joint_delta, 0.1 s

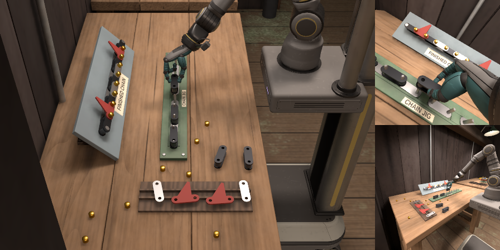R joints 15 17 23 127 -76 -7 90, 484 115 88, 0 34 -94, 100 1 0, 10, tips 13 23 104, 13 54 105, 6 38 53. Torso joints 580. Base. Camera 448 1321 984, 0 -74 -67, -100 0 0

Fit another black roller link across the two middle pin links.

R498498496504503498496490t501512496i502487496m500500500
